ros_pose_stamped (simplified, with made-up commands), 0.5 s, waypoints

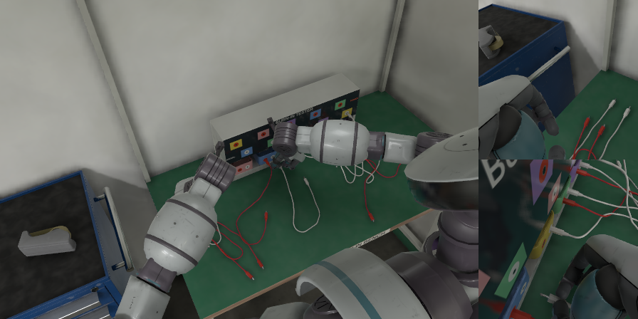R 771 -98 42, 30 39 -87, -3 -91 -41, 0, tips 25 46 133, 27 69 135, 9 56 78. L 636 249 215, 17 -29 -94, -49 -85 18, 7, tips 24 -39 133, 26 -78 136, 9 -54 93. Base. Camera -124 405 1190, 64 -25 -73, -43 -90 -8
right_pose: {position: {x: 0.7712, y: -0.0981, z: 0.0421}, orientation: {x: -0.966, y: 0.044, z: -0.145, w: 0.208}}
right_gripper: {position: 0.0000}
right_thumb: {thumb_x: 0.0246, thumb_y: 0.0457, thumb_z: 0.1327}
right_index: {index_x: 0.0273, index_y: 0.0692, index_z: 0.1354}
right_middle: {middle_x: 0.0090, middle_y: 0.0563, middle_z: 0.0785}
left_pose: {position: {x: 0.6358, y: 0.2494, z: 0.2146}, orientation: {x: 0.956, y: -0.240, z: 0.118, w: 0.123}}
left_gripper: {position: 0.0067}
left_thumb: {thumb_x: 0.0240, thumb_y: -0.0391, thumb_z: 0.1327}
left_index: {index_x: 0.0264, index_y: -0.0781, index_z: 0.1356}
left_middle: {middle_x: 0.0085, middle_y: -0.0543, middle_z: 0.0925}
base: {forward: 0.0000, left: 0.0000, turn_left: 0.000}

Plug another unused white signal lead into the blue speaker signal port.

right_pose: {position: {x: 0.7992, y: -0.0972, z: 0.0415}, orientation: {x: -0.966, y: 0.047, z: -0.150, w: 0.206}}
right_gripper: {position: 0.0001}
right_thumb: {thumb_x: 0.0257, thumb_y: 0.0521, thumb_z: 0.1304}
right_index: {index_x: 0.0283, index_y: 0.0622, index_z: 0.1314}
right_middle: {middle_x: 0.0090, middle_y: 0.0563, middle_z: 0.0781}
left_pose: {position: {x: 0.6362, y: 0.2495, z: 0.2141}, orientation: {x: 0.956, y: -0.240, z: 0.118, w: 0.123}}
left_gripper: {position: 0.0071}
left_thumb: {thumb_x: 0.0237, thumb_y: -0.0386, thumb_z: 0.1327}
left_index: {index_x: 0.0260, index_y: -0.0776, index_z: 0.1355}
left_middle: {middle_x: 0.0085, middle_y: -0.0545, middle_z: 0.0921}
base: {forward: 0.0001, left: 0.0000, turn_left: 0.000}
